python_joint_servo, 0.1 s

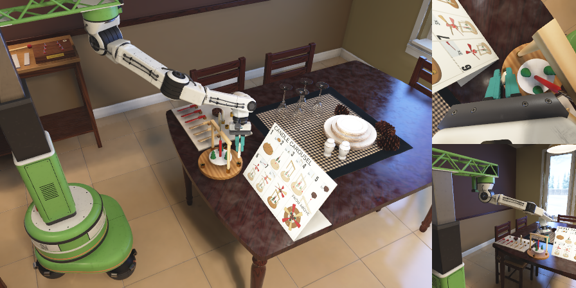R joints 68 76 -109 55 -111 74 114, 749 -419 132, -17 -30 -94, -88 48 0, 12. Torso joints 554. Base. Camera 30 -1498 1264, 37 67 -65, 88 -48 0
arm.servo_j([1.195, 1.324, -1.897, 0.960, -1.944, 1.296, 1.997])
arm.gripper.move(0.012)
torso.move(0.554)
base.move(0.000, 0.000, 0.000)

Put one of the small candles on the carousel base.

arm.servo_j([1.169, 1.286, -1.897, 0.884, -1.949, 1.266, 1.982])
arm.gripper.move(0.000)
